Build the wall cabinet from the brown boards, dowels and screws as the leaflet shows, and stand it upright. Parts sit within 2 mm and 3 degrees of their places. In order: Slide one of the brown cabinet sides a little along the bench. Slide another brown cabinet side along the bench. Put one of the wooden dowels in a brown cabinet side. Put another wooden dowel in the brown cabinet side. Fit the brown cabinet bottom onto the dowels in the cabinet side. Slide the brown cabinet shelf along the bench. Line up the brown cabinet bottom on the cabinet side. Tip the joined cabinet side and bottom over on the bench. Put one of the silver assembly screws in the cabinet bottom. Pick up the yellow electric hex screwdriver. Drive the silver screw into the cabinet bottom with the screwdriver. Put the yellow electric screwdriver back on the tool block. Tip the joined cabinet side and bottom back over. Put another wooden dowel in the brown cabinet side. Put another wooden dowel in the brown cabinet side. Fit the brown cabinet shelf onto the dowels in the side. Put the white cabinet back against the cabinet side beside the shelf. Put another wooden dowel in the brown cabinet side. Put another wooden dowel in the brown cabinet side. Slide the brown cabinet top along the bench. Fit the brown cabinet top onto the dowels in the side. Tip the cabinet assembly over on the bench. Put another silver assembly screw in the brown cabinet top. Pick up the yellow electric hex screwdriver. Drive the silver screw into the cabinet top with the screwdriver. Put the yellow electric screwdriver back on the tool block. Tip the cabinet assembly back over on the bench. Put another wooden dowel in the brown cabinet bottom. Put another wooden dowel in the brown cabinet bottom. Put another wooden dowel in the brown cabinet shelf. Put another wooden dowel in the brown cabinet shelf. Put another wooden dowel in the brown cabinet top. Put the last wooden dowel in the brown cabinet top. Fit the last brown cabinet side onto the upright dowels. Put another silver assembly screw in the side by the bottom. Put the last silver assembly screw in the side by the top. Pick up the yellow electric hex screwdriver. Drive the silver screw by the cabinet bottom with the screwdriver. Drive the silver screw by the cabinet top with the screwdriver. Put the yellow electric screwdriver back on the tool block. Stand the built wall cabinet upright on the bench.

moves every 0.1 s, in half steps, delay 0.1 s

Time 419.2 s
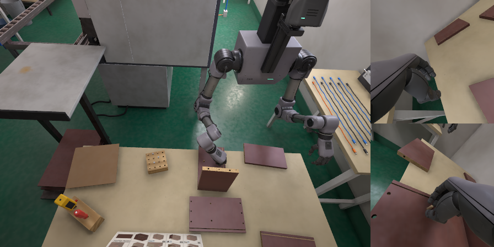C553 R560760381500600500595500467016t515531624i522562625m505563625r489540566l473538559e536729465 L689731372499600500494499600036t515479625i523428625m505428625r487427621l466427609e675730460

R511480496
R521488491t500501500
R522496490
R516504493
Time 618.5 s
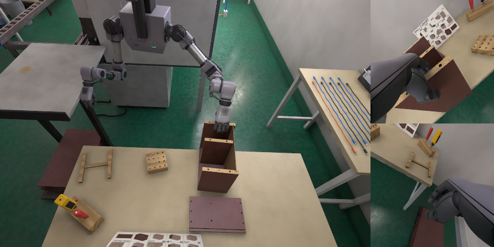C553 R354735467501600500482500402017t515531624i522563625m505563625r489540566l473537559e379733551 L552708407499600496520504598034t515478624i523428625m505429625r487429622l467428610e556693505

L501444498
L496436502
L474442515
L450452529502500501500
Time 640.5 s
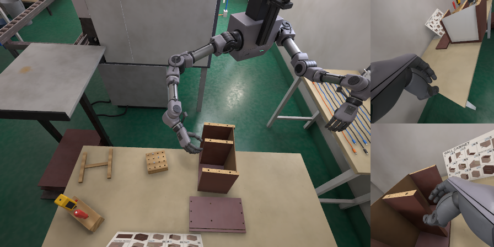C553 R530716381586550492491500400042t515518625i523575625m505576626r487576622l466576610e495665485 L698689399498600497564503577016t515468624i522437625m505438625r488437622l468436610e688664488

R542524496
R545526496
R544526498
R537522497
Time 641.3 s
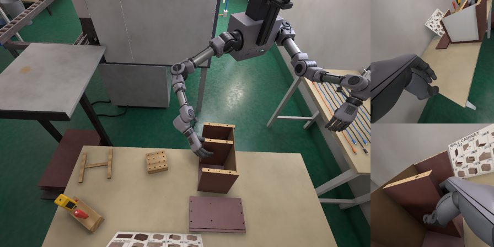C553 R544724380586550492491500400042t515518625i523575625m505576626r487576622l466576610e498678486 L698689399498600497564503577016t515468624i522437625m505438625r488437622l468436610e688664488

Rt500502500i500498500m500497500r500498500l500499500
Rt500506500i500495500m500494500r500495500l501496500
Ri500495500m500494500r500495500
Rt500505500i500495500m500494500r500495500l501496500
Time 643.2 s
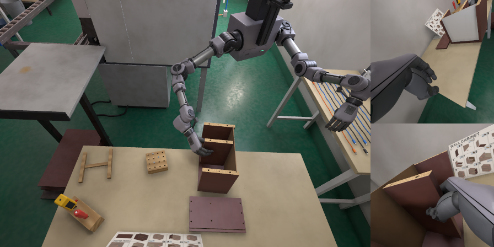C553 R544724380586550492491499400011t514535624i522560625m505561626r488561622l469560609e498678486 L698689399498600497564503577016t515468624i522437625m505438625r488437622l468436610e688664488

Rl500494498
Rl500494498
Rl499495499
Rl499496499
Rl499496499
Rm500480490l499496499
Rt511553460l499496499
R503498500503502503500l499496499
R508492499503502505500l499496499
R517486499501500508500l499496499
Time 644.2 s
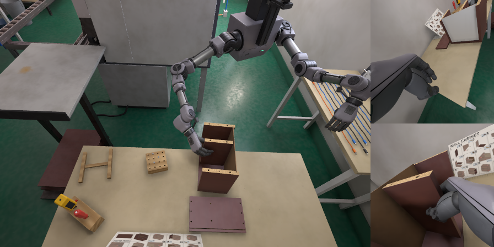C553 R544724380585552492491500400011t514535624i522560625m505561626r488561622l469561609e498677486 L698689399498600497564503577016t515468624i522437625m505438625r488437622l468436610e688664488

R527478496503500513500l499496499
R536472494503500518500t512553460l498497499
R546466492502500523500l498497499
R556466492502500525500l498497500
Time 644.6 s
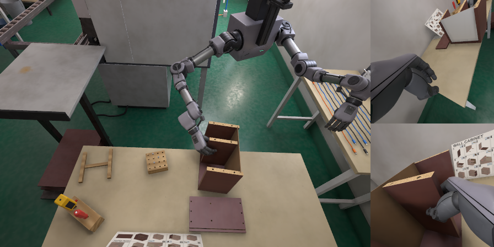C553 R550721380578562494491501400011t514534624i522560625m505561626r488561622l469560609e497677487 L698689399498600497564503577016t515468624i522437625m505438625r488437622l468436610e688664488

R563466493501500530500l498498500
R570470491501500533500l498498500
R575474492501500533500l498497499
R577480492500500534500l498497499
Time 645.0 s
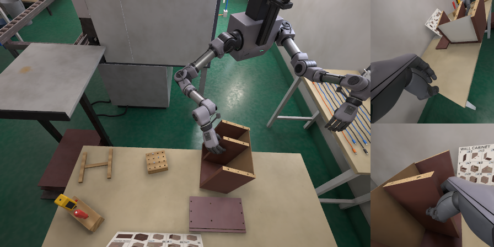C553 R563717379561579495491501400011t514534624i522560625m505561626r488561622l469560609e509693483 L698689399498600497564503577016t515468624i522437625m505438625r488437622l468436610e688664488

R577486492502500535500l498497499
R577492492503500534500l497498500
R577496492503500534500l497499500
R576500493503502534500l497499500
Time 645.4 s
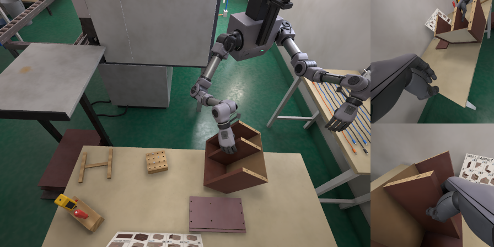C553 R578716377540592496491500400011t515534624i522560625m505560626r488560622l469560609e539710473 L698689399498600497564503577016t515468624i522437625m505438625r488437622l468436610e688664488

R576504493503502537500l497498500
R576508493503500537500l497498500
R573512494504500535500l497498500
R570518494504500535500l497498500
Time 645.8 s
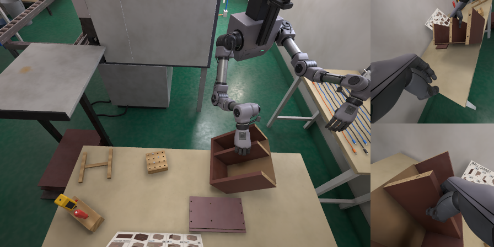C553 R593718375515599499491500400011t515535624i522560625m505561626r488561622l469561609e572714468 L698689399498600497564503577016t515468624i522437625m505438625r488437622l468436610e688664488

R568522494502500535500l497497500
R566526496502500535500l497497500
R564530496503502537500t511553460l497497499
R559534495503502537500l497497499
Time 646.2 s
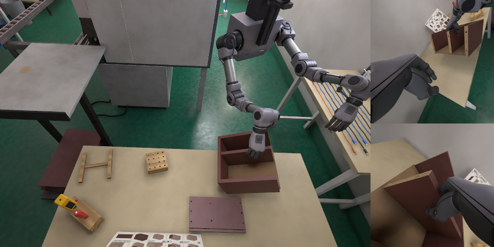C553 R606725374489599502491501400011t515535624i522561625m505561626r488561622l469560609e594710469 L698689399498600497564503577016t515468624i522437625m505438625r488437622l468436610e688664488

R556536495502500535500l497497499
R551536496501500533500l497498500
R545536496500502531500l497499500
R538530495498502527500l497499500
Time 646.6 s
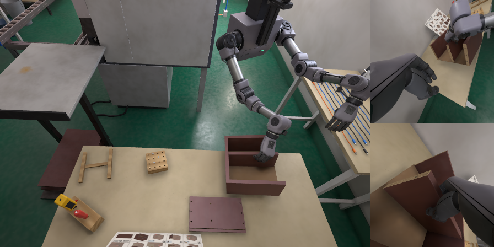C553 R617735374465594504491501400011t515535624i522560625m505561626r488561622l469561609e607704470 L698689399498600497564503577016t515468624i522437625m505438625r488437622l468436610e688664488

R531524494499500523500l497498500
R524512494499502517500l497498500
R518508494500502513500l497498500
R512504495498502509500l497497500
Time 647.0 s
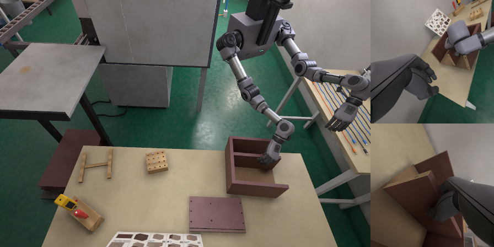C553 R621741373453588505491501400011t515535624i522560625m505561626r488561622l469561609e611698468 L698689399498600497564503577016t515468624i522437625m505438625r488437622l468436610e688664488

R508500496498502506500l497497499
R505494497l497497499
Rl497497499
Rl496499500
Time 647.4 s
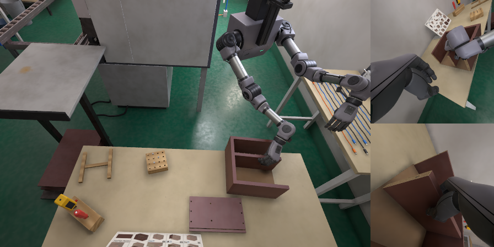C553 R622742373450587505491501400011t515534624i522560625m505561626r488561622l469561609e612697467 L698689399498600497564503577016t515468624i522437625m505438625r488437622l468436610e688664488

Rl496499500
Rl496499500
Rl496499500
Rl496498500
Rl496498500
R503500497t509545474i498475489m500484493r500492497l497499500
R503502497t503517494i499491497m500494498r500497499l499500500
Rt500500499i500501500m500501500r500501500
Rt500500499l500501500
Ri500501500m500501500r500501500l500502500
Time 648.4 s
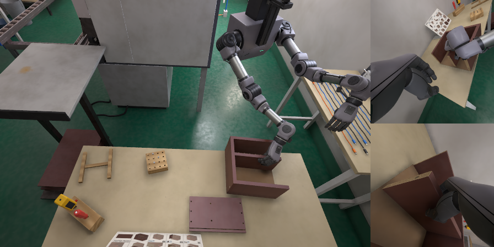C553 R622742373450587505491500400016t515531624i522561626m505562626r488561622l469562609e612697467 L698689399498600497564503577016t515468624i522437625m505438625r488437622l468436610e688664488

Rt501501500i500501500m500501500r500502500
Rt501499500i500503500m500503500r500503500l499503500
Rt501495500i501506500m500506500r499506500l499507500
R500500500t500492500i501509500m500508500r499508500l498510501
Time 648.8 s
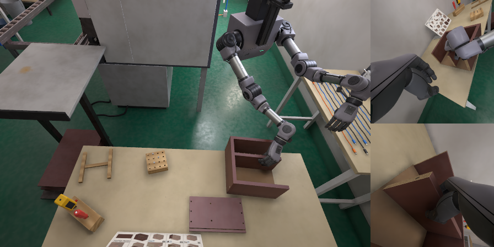C553 R622742373450587505491500400021t515529624i522565626m505565626r488565622l468566609e612697467 L698689399498600497564503577016t515468624i522437625m505438625r488437622l468436610e688664488

Rt500491500i501510500m500510499r499510500l498511501
Rt500492500i501510500m500509499r499509500l498510500
Ri501505500m500505500
Rm500501500r500501500l500502500
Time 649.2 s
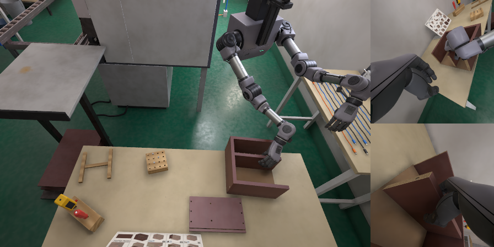C553 R622742373450587505491500400042t515519624i523576626m505576625r487576622l465579609e612697467 L698689399498600497564503577016t515468624i522437625m505438625r488437622l468436610e688664488

Ri500499500l500499500
Rl500498500
Rl500498500
Rl500498500
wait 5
R508486499
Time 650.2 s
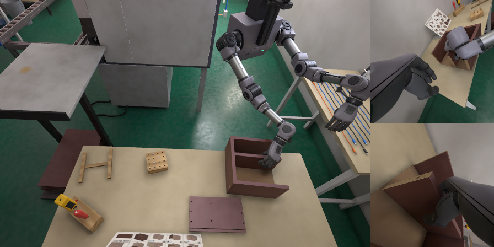C553 R622742373450587505491500400042t515518624i523576626m505575625r487576622l466576609e612697467 L698689399498600497564503577016t515468624i522437625m505438625r488437622l468436610e688664488

R517472499
R523460498
R525456498
R527454499
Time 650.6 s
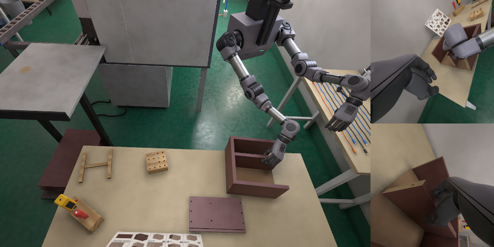C553 R626734372450587505491500400042t515518624i523576626m505575625r487576622l466576609e615693466 L698689399498600497564503577016t515468624i522437625m505438625r488437622l468436610e688664488

R524450499498500499500
R508444506494500492500
R487440515486500486500
R478452520486502486500
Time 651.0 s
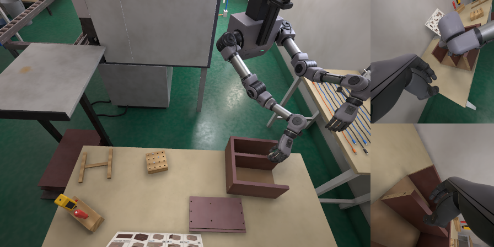C553 R628723373455589500491495401042t515518624i523576626m505575625r487576622l466576609e616695469 L698689399498600497564503577016t515468624i522437625m505438625r488437622l468436610e688664488

R477466518489502488500
R488480508492500494500
hold
hold
